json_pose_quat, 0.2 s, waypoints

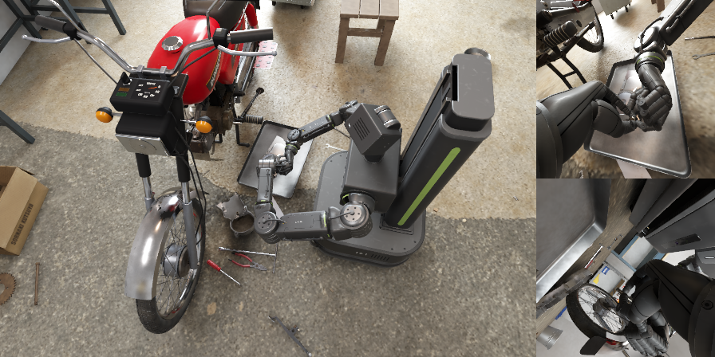R 430 -106 137, 70 72 -4, -72 70 0, 0, tips 15 32 90, 16 44 91, 6 38 54, -8 35 49, -18 35 44. L 429 -112 161, -24 -4 -97, -45 89 8, 5, tips 13 -26 104, 13 -52 105, 5 -36 63, -9 -34 56, -18 -33 50. Base. Camera 175 650 1551, 18 -44 -88, -97 -24 -7
{"right": {"position": [0.430, -0.106, 0.137], "rotation": [0.637, -0.281, 0.665, 0.270], "gripper": 0.000, "thumb": [0.015, 0.032, 0.090], "index": [0.016, 0.044, 0.091], "middle": [0.006, 0.038, 0.054], "ring": [-0.008, 0.035, 0.049], "little": [-0.018, 0.035, 0.044]}, "left": {"position": [0.429, -0.112, 0.161], "rotation": [0.125, 0.236, -0.964, -0.009], "gripper": 0.005, "thumb": [0.013, -0.026, 0.104], "index": [0.013, -0.052, 0.105], "middle": [0.005, -0.036, 0.063], "ring": [-0.009, -0.034, 0.056], "little": [-0.018, -0.033, 0.050]}, "base": [0.000, 0.000, 0.000]}

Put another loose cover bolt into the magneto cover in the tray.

{"right": {"thumb": [0.015, 0.035, 0.089], "index": [0.017, 0.041, 0.090]}, "left": {"position": [0.429, -0.112, 0.155], "rotation": [0.127, 0.217, -0.968, -0.020], "thumb": [0.012, -0.026, 0.105], "middle": [0.005, -0.037, 0.063]}}
